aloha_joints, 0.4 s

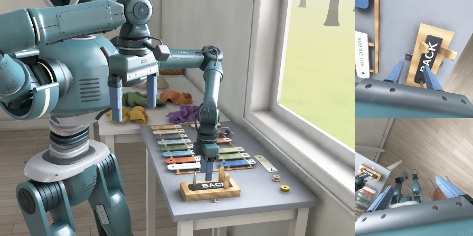R joints 130 45 -100 109 -58 98 -116, 377 -179 412, 0 0 -100, 0 -100 0, 110. L joints 88 61 -120 122 -110 64 111, 343 254 58, 1 0 -100, 70 -71 1, 52. Torso joints 466. Base. Camera 869 -810 668, -49 81 -33, 85 53 3
[1.532, 1.059, -2.099, 2.130, -1.918, 1.110, 1.935, 0.47, 2.266, 0.794, -1.753, 1.907, -1.010, 1.715, -2.031, 1.00, 0.466, 0.000, 0.000, 0.000]

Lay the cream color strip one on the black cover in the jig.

[1.543, 1.450, -2.138, 2.212, -1.963, 1.102, 1.634, 0.47, 2.266, 0.793, -1.752, 1.908, -1.010, 1.715, -2.031, 1.00, 0.466, 0.000, 0.000, 0.000]
